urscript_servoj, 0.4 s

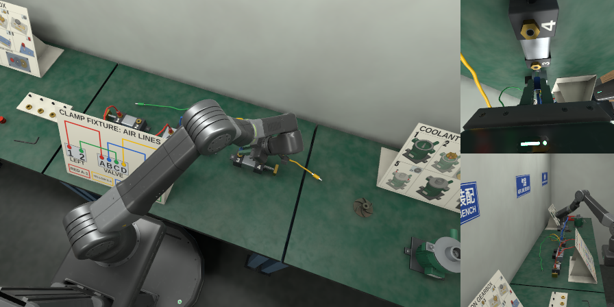R joints 39 66 54 33 91 -138, 526 -296 98, 0 70 -72, -100 0 0, 13. Torso joints 531. Base. Camera 36 -381 1088, 42 12 -90, 33 -94 3
servoj([0.6846, 1.1521, 0.9367, 0.5714, 1.5930, -2.4002])
rq_move(226)
set_torso([0.531])
set_base([0.000, 0.000, 0.0000])

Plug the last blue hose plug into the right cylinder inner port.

servoj([0.6853, 1.1528, 0.9352, 0.5704, 1.5938, -2.3999])
rq_move(255)
